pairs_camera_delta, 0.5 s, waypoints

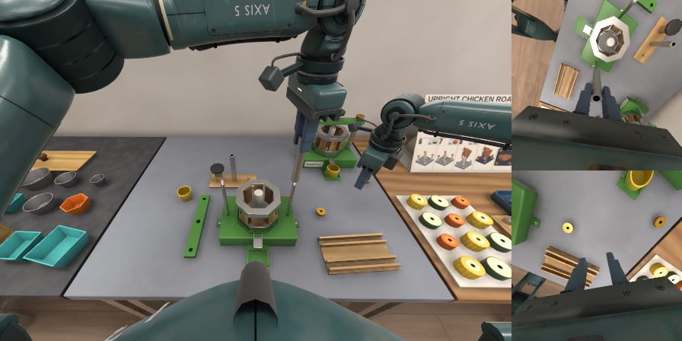R 306 29 523, 0 73 68, 71 -48 51, 36. L 95 -58 374, 0 73 68, -25 -66 71, 19. Base. Head 0 43. Camera 527, 0 -73 -68

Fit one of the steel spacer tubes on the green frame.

R: position x=+0 y=+0 z=+0 | L: position x=+0 y=+8 z=+8 grip=-19 | base forward=+0 left=+0 turn_left=+0.0
